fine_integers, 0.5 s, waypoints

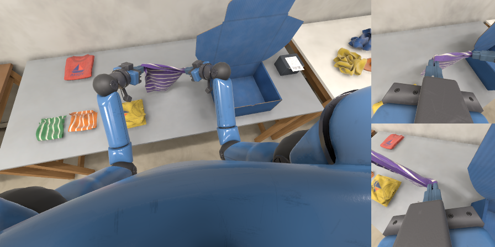R 623 -134 1007, 68 44 -58, 53 -85 -1, 2. L 617 89 1069, 74 -43 -52, -50 -86 0, 2. Base. Camera 88 -12 1594, 39 -8 -92, -20 -98 0
62263,-13376,100668,-24844,-7135,-12696,249,61669,8924,106877,24531,-6585,13687,180,0,0,0

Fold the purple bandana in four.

58035,-13389,96674,-25591,-7316,-11782,340,56372,8915,102616,25229,-6789,12715,288,-3,4,2
